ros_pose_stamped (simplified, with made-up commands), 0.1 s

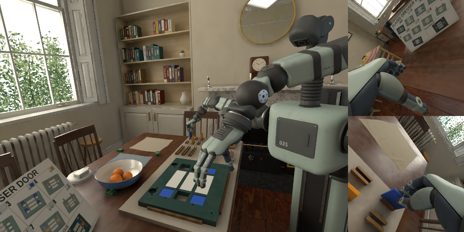R 93 -819 77, -1 0 -100, 64 -77 -1, 0, tips 13 35 104, 21 46 105, 5 46 106, -8 34 53. L 553 70 303, 0 0 -100, -100 0 0, 81, tips 13 10 103, 18 -89 104, 3 -89 105, -11 -90 102. Base. Camera 802 386 539, -42 -88 -23, -90 44 -6
right_pose: {position: {x: 0.0925, y: -0.8193, z: 0.0766}, orientation: {x: -0.939, y: -0.343, z: 0.003, w: 0.003}}
right_gripper: {position: 0.0000}
right_thumb: {thumb_x: 0.0128, thumb_y: 0.0351, thumb_z: 0.1043}
right_index: {index_x: 0.0214, index_y: 0.0460, index_z: 0.1051}
right_middle: {middle_x: 0.0046, middle_y: 0.0464, middle_z: 0.1056}
right_ring: {ring_x: -0.0083, ring_y: 0.0337, ring_z: 0.0533}
left_pose: {position: {x: 0.5534, y: 0.0702, z: 0.3033}, orientation: {x: 0.707, y: -0.707, z: -0.001, w: 0.000}}
left_gripper: {position: 0.0806}
left_thumb: {thumb_x: 0.0126, thumb_y: 0.0103, thumb_z: 0.1033}
left_index: {index_x: 0.0178, index_y: -0.0890, index_z: 0.1043}
left_middle: {middle_x: 0.0034, middle_y: -0.0895, middle_z: 0.1053}
left_ring: {ring_x: -0.0106, ring_y: -0.0901, ring_z: 0.1021}
base: {forward: 0.0000, left: 0.0000, turn_left: 0.000}

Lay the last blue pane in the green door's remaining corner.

right_pose: {position: {x: 0.0993, y: -0.8096, z: 0.1066}, orientation: {x: -0.939, y: -0.343, z: 0.009, w: 0.011}}
right_thumb: {thumb_x: 0.0204, thumb_y: 0.0780, thumb_z: 0.0725}
right_index: {index_x: 0.0149, index_y: 0.0255, index_z: 0.0933}
right_middle: {middle_x: 0.0035, middle_y: 0.0232, middle_z: 0.0904}
right_ring: {ring_x: -0.0083, ring_y: 0.0337, ring_z: 0.0520}
left_pose: {position: {x: 0.5534, y: 0.0705, z: 0.3033}, orientation: {x: 0.707, y: -0.707, z: -0.001, w: 0.001}}
base: {forward: -0.0001, left: 0.0000, turn_left: 0.000}
